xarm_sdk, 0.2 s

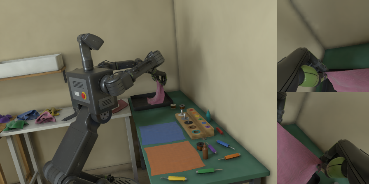R 636 -26 178, 19 2 -98, 94 -28 17, 0, tips 16 47 123, 22 54 127, 3 45 125, -13 47 122, -28 49 109. L 737 127 168, 11 -19 -98, -98 14 -13, 0, tips 12 -44 124, 22 -51 126, 2 -49 125, -13 -47 122, -28 -48 109. Base. Camera -694 -1220 663, 64 71 -29, 71 -69 -12
right.set_servo_cartesian([636.1, -26.2, 178.4, 170.1, -4.4, 74.0])
right.set_gripper_position(0)
right.move_thumb(15.7, 46.6, 123.1)
right.move_index(22.1, 53.5, 126.6)
right.move_middle(2.9, 45.0, 124.7)
right.move_ring(-12.5, 47.0, 122.0)
right.move_little(-28.1, 49.1, 109.3)
left.set_servo_cartesian([737.3, 126.7, 168.1, -172.3, -9.8, -99.2])
left.set_gripper_position(0)
left.move_thumb(12.2, -44.3, 123.5)
left.move_index(21.5, -50.6, 125.8)
left.move_middle(1.7, -49.4, 124.8)
left.move_ring(-12.7, -47.2, 121.6)
left.move_little(-27.8, -48.4, 109.2)
base.move(0.0, 0.0, 0.0)

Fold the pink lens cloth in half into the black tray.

right.set_servo_cartesian([628.8, -21.1, 182.8, 170.1, -4.3, 74.0])
right.set_gripper_position(4)
right.move_thumb(20.9, 82.2, 100.3)
right.move_index(18.1, 25.9, 112.8)
right.move_middle(5.7, 35.3, 118.9)
right.move_ring(-12.5, 47.5, 122.0)
right.move_little(-28.0, 49.0, 109.3)
left.set_servo_cartesian([731.3, 131.6, 174.1, -172.3, -9.8, -99.2])
left.move_thumb(20.3, -82.7, 100.6)
left.move_index(18.0, -25.7, 113.2)
left.move_middle(5.2, -38.4, 118.7)
